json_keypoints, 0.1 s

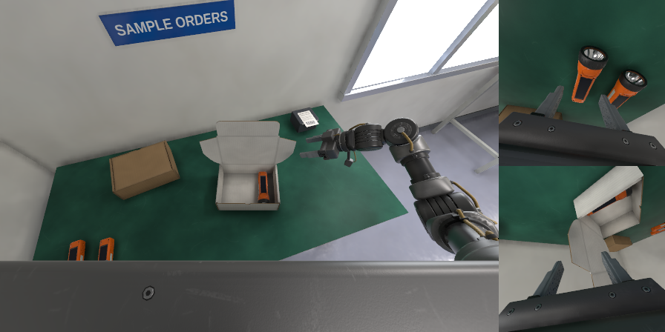R 578 -220 257, 32 71 -63, -90 43 3, 71. L 178 537 96, 39 14 -91, -34 94 -1, 66. Base. Head 0 57. Camera 119 0 841, 54 0 -84, 0 -100 0
{"right": {"points": [540.4, -305.4, 332.4, 619.5, -239.5, 255.8, 537.5, -200.5, 258.6]}, "left": {"points": [131.0, 521.0, 205.1, 163.8, 578.0, 95.8, 193.0, 496.6, 96.4]}, "base": [0.0, 0.0, 0.000], "head": [0.000, 1.001]}

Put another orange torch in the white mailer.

{"right": {"points": [540.8, -305.5, 332.1, 619.9, -239.7, 255.5, 537.9, -200.6, 258.3]}, "left": {"points": [125.6, 525.5, 204.3, 158.2, 582.7, 95.0, 187.9, 501.6, 95.6]}, "head": [0.001, 1.001]}
